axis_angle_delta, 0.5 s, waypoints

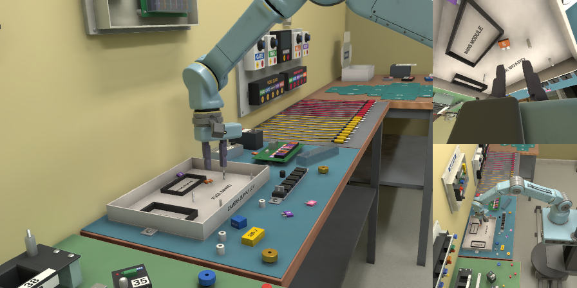R 666 102 53, -6 11 -99, -57 -82 -6, 28. Base. Camera 230 855 342, 47 -84 -27, -88 -47 -6

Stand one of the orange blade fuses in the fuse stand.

position: 1.3 0.2 -2.3; rotation: -0.63 -0.38 0.68 9.8
base: 0.0 -0.1 0.0
